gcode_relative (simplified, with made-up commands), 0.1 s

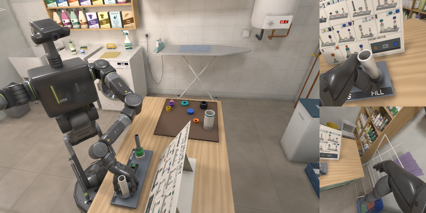R 544 -271 1318, 0 0 -100, 100 0 0, 96, tips 15 -12 123, 21 106 124, 4 106 125, -13 107 122, -28 104 102. L 595 20 890, 32 -22 -92, -58 -81 0, 51, tips 15 -13 125, 24 -79 126, 6 -79 125, -10 -40 66, -21 -39 59. Base. Camera 1071 -82 1654, -68 46 -57, 59 80 -6

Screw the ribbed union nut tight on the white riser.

T2 G91 G1 X0.9 Y0.4 Z-0.1 A0.0 B0.3 C-8.2 S34.8
T2 M100 (index) 0.0 0.9 0.0
